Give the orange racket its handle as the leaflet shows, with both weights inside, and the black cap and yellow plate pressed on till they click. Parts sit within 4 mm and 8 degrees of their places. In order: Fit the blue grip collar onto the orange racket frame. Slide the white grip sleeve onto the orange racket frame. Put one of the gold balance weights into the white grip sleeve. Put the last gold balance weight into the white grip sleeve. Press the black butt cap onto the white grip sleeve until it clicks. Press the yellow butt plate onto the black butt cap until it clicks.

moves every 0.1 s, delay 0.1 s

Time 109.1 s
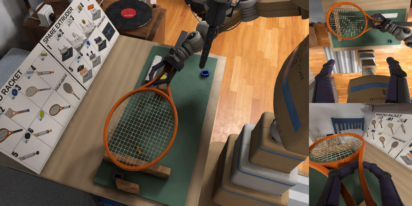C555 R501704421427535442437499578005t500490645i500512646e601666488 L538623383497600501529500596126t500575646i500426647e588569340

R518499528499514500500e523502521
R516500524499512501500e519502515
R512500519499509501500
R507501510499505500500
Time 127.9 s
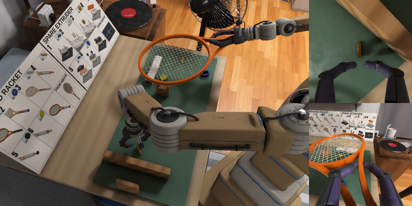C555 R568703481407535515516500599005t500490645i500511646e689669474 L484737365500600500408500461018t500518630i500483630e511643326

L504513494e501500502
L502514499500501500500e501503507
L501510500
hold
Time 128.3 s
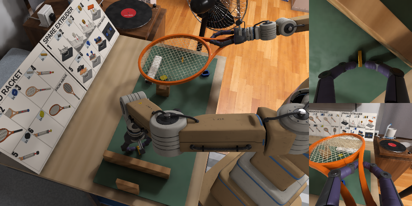C555 R568704481407535515516500599005t500490645i500511646e689668474 L485743363500600500407500463018t500518630i500483630e511644325

hold
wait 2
L502501499t500496501i500504501
hold
Lt500496500i500505500
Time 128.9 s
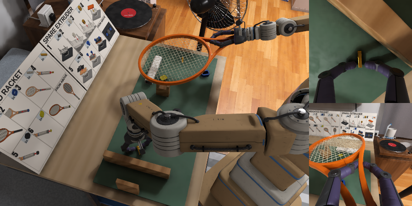C555 R568704481407535515516500599005t500490645i500511646e689669474 L485743362500600500407500463017t500517630i500483630e512645325

Lt500496500i500505500
Li500505500
Lt500497500i500505500
Lt500497500i500505500
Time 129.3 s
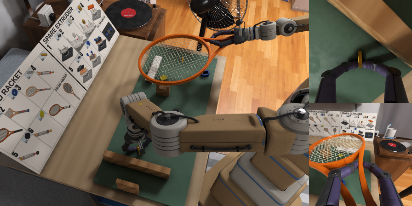C555 R568704481407535515516500599005t500490645i500511646e689669474 L485743362500600500407500463007t500512630i500488631e512645325

Lt500500499i500502499
Lt500499498i500504497
Lt500498498
L501500499t500497499i500505498
L501497499
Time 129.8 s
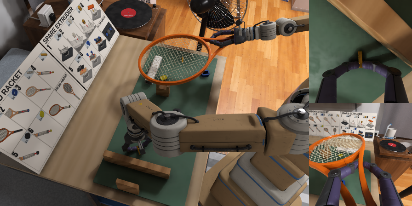C555 R568704481407535515516500599005t500490645i500511646e689669474 L485743362500600500407500463005t500511629i500490630e512645325

L501492499
L502484500
L504478501500501500500
L512478505500506500500
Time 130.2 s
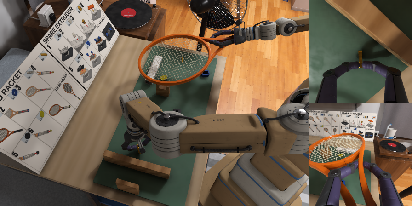C555 R568703481407535515516500599005t500490645i500511646e689669474 L485738362500600500407500463004t500511630i500491630e511643324

L523484509500513500500
L539493515500523500500
L551501521500530500500
L557506523499531500500
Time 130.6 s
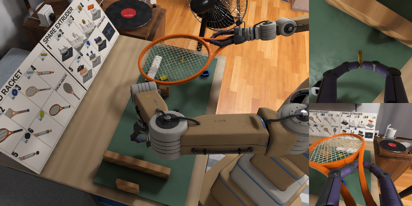C555 R568703481407535515516500599005t500490645i500511646e689669474 L497733367500600500401500487004t500511630i500491630e511639321

L559507524499529500500e501500527
L561507525500523499500
L560506524500515499500
L558506523500508499500
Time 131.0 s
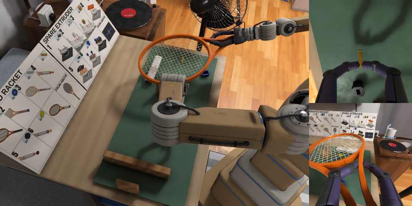C555 R568704481407535515516500599005t500490645i500512646e689669474 L521735378499600500403499524004t500511630i500491630e511641331

L554508521
L540510516
L528512511
L514513505
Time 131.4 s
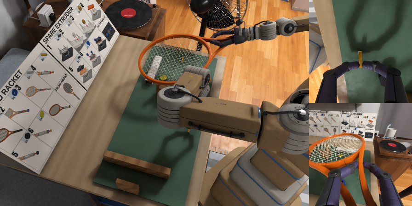C555 R568703481407535515516500599005t500490645i500512646e689669475 L540739386500600499404500528004t500511630i500491630e515646345

L505513500i500504498
Lt500499500i500501500
L500503499t500501500i500499500
L500501500t500503500i500497500
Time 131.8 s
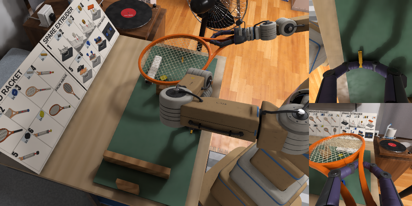C555 R568703481407535515516500599005t500490645i500511646e689669475 L542742387500600499404500528005t500512630i500490631e517649348

Lt500506500i500495499
Lt500507501i500493500
Lt500504500
Lt500502500i500497500
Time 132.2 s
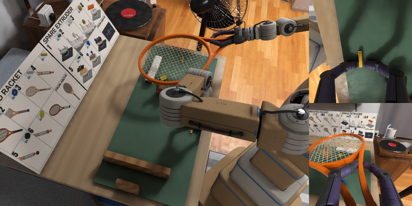C555 R569704481407535515516500599005t500490645i500511646e689669475 L542743387500600499404500528016t500517630i500485630e517649348

Lt500501500i500499500
L501500499t500499500
L501499499t500499500
Rt500528483i500460474
hold
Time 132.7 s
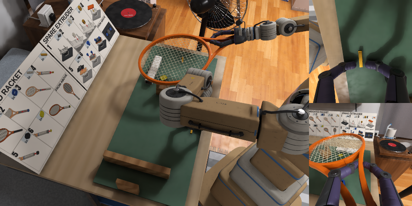C555 R568704481407535515516500599005t500490645i500512646e689669475 L542742387500600499404500528018t500518630i500483630e517649348

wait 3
L500501499
hold
L500501499
hold
hold
L500493500
L500484500
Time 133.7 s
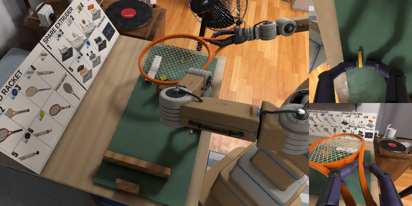C555 R568704481407535515516500599005t500490645i500512646e689669475 L542742387500600499404500528018t500518630i500483630e517649348

L500476500e497474502
L500470499e497465503
L501461500e498459503
L501455499e499455500
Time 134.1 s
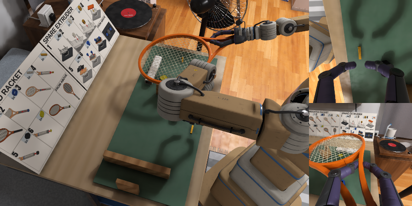C555 R568704481407535515516500599005t500490645i500512646e689669474 L542731387500600500404500528018t500518630i500483630e515640348

L501451499e502451499
L501451499e505450497
L501455499e507454495
L501461499e508459493
